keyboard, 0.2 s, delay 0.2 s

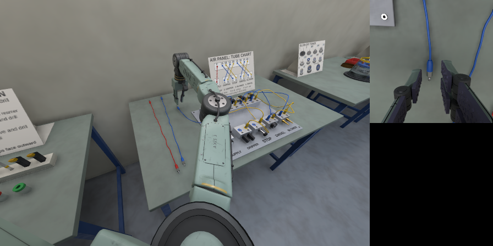R -38 450 682, -7 100 5, -90 -4 -44, 26. Base. Camera 1354, 0 69 72, 100 0 0

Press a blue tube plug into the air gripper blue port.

> f1
